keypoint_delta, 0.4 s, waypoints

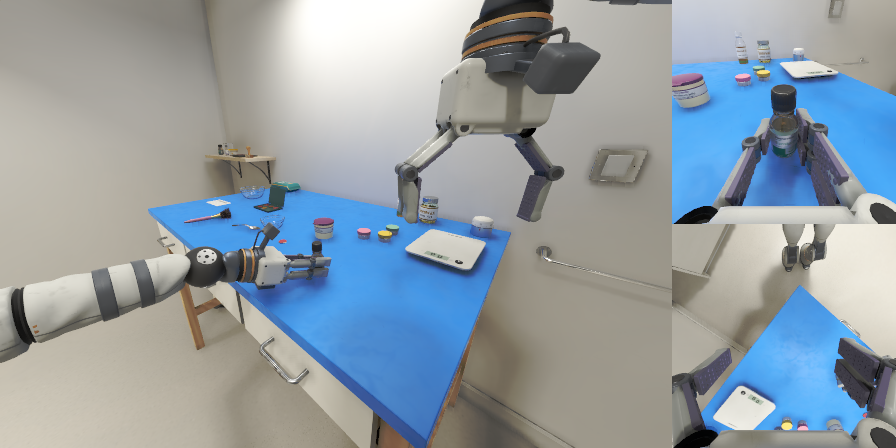R 148 81 241, 0 100 0, -100 0 6, 120. L -43 265 459, 80 28 53, 55 0 -83, 29. Camera 1205, 0 34 94, 100 0 0

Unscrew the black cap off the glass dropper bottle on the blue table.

R439527543430500441571501558 L535480439485501523515501477
